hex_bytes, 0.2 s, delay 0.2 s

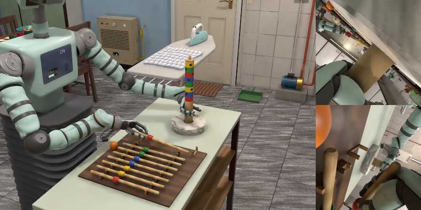R -78 764 1322, 80 43 -42, 47 0 88, 6, tips 13 28 104, 18 46 105, 3 48 105. L 161 739 1487, 73 0 -69, 69 0 73, 36, tips 12 -15 105, 18 -64 105, 3 -63 105. Base. Camera 1657, -1 42 91, 100 2 0

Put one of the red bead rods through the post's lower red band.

7749166E179478F7E7FFF8008008008008008008008008007FF7FE7EB8008008008D3800800800800800800800800800800800800
